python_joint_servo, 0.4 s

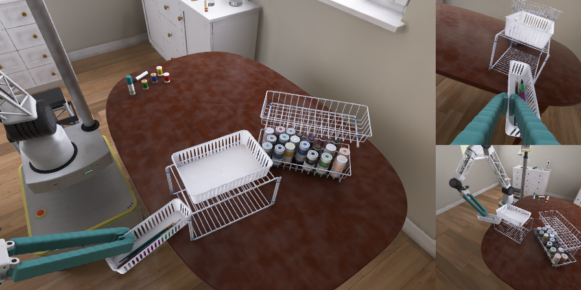R joints 14 26 111 54 73 -148, 768 155 68, -3 80 -60, 98 15 16, 1. Torso joints 174. Camera 1194 199 802, -59 36 -72, 53 85 0
arm.servo_j([0.237, 0.461, 1.934, 0.940, 1.275, -2.585])
arm.gripper.move(0.001)
torso.move(0.174)

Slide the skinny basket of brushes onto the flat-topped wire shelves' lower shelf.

arm.servo_j([0.152, 0.383, 2.101, 1.104, 1.114, -2.588])
arm.gripper.move(0.000)
